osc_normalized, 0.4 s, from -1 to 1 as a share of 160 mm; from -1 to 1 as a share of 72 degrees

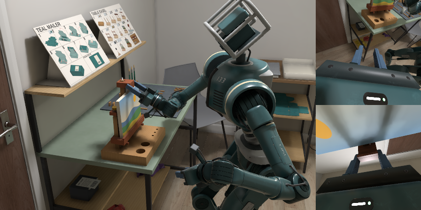R 488 -125 324, 81 -32 49, 36 93 0, 51. L 312 357 167, 44 -76 -48, -87 -50 -1, 32. Base. Camera 441 1317 835, -5 -92 -39, -100 6 -3

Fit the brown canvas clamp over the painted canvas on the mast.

[0.001, 0.006, -0.061, 0.000, 0.000, 0.000, 0.25, 0.000, 0.000, 0.000, 0.000, 0.000, 0.000, 0.42, 0.000, 0.000, 0.000]
